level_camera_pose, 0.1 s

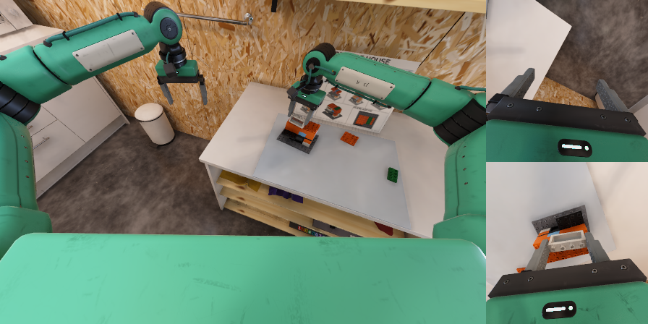R 219 427 508, 0 100 0, -76 0 65, 63. L -192 341 495, 0 100 0, -100 0 1, 110. Base. Camera 576, 0 82 57, 100 0 0
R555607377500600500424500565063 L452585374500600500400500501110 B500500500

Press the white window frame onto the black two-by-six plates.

R552608377499600500417499556053
